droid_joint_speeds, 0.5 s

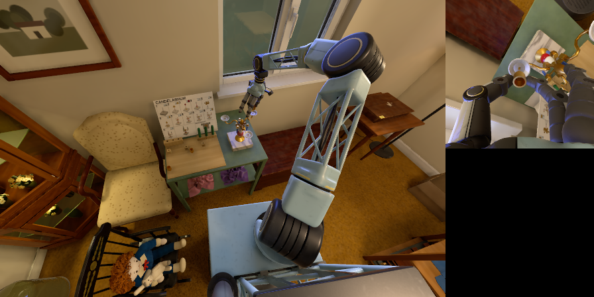R joints 37 53 46 83 -39 63 -110, 817 -117 1054, -2 2 -100, -60 80 3, 20, tips 0 -23 175, 30 95 176, 0 20 177, -30 97 176. Torso joints 600. Base. Head -7 54. Camera 12 194 1741, 58 -7 -81, -13 -99 0

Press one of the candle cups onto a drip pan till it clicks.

[0.00, 0.02, -0.02, 0.02, -0.01, -0.04, 0.02, 0.96, 0.000, 0.000, 0.000, 0.000, 0.000, 0.000, 0.000, 0.000, 0.000, 0.000, 0.000, 0.000, 0.000, 0.000, 0.000, 0.000, 0.00, 0.00]
